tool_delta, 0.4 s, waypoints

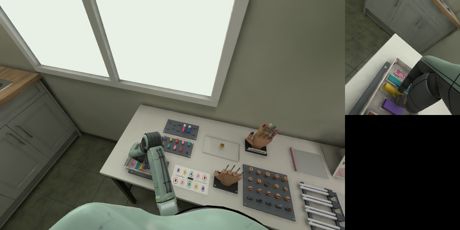R -161 818 381, 19 98 1, -92 18 33, 0, tips 20 43 149, 22 68 151, 8 54 75, -14 52 68. Base. Head 41 49. Camera 847, 0 75 66, 100 0 0

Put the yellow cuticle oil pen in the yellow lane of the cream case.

R497500501500500499500t500499500i500501500m500499501r500499500 B500500501 E499500
